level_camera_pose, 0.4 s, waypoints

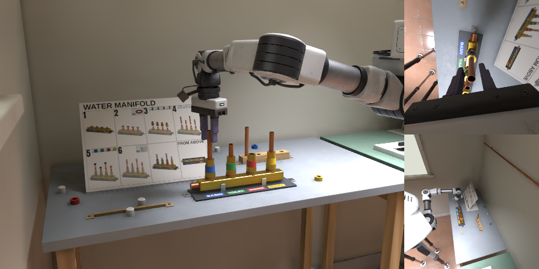R 16 294 1145, 0 100 0, -65 0 76, 32. Base. Camera 1292, 0 24 97, 100 2 0
R504573536500600500435500576032 B500500500

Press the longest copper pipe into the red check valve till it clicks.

R509560546500600501440500580032
